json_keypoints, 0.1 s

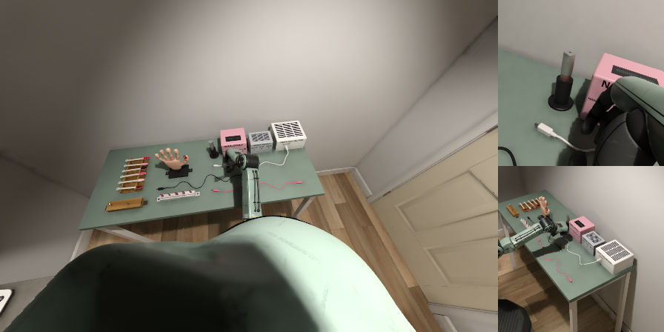R 520 371 56, -16 36 -92, 82 57 8, 14, tips 23 33 129, 23 80 131, 8 52 89, -14 49 80. Base. Head 25 56. Camera 94 31 834, 51 24 -83, 43 -90 0
{"arm": {"points": [539.5, 328.0, 166.3, 506.3, 361.5, 54.7, 533.8, 380.5, 57.3], "thumb": [22.7, 33.3, 128.8], "index": [23.4, 79.9, 130.8], "middle": [8.1, 52.2, 89.1], "ring": [-13.5, 48.6, 79.6]}, "base": [0.0, 0.0, 0.000], "head": [0.443, 0.978]}

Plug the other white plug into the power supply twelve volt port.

{"arm": {"points": [539.5, 345.1, 152.6, 502.2, 385.6, 44.7, 531.6, 402.2, 46.0], "thumb": [22.7, 33.1, 128.8], "middle": [8.1, 52.0, 89.2], "ring": [-13.5, 48.0, 78.9]}, "head": [0.442, 0.977]}
